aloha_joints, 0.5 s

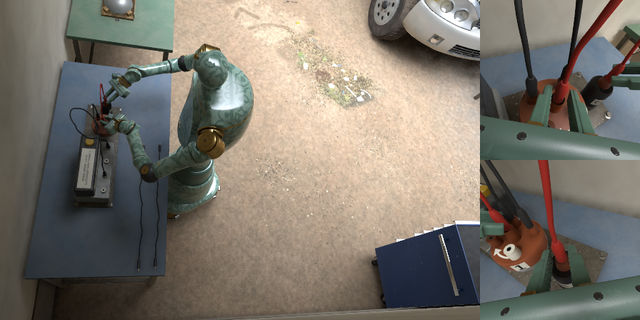R joints 15 31 -25 94 -136 44 141, 526 -181 162, 65 54 -54, 64 -77 0, 23. L joints 55 19 -89 88 15 -46 79, 525 -46 174, 68 -49 -55, -58 -81 0, 23. Torso joints 469. Base. Camera 312 930 1924, -26 -40 -88, -96 5 26
[0.961, 0.326, -1.561, 1.528, 0.256, -0.804, 1.381, 0.21, 0.255, 0.542, -0.435, 1.639, -2.369, 0.773, 2.466, 0.21, 0.469, 0.000, 0.000, 0.000]

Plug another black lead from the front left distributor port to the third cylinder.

[1.059, 0.466, -1.631, 1.785, 0.491, -0.980, 1.319, 0.21, 0.231, 0.705, -0.454, 1.827, -2.452, 0.923, 2.539, 0.21, 0.469, 0.000, 0.000, 0.000]
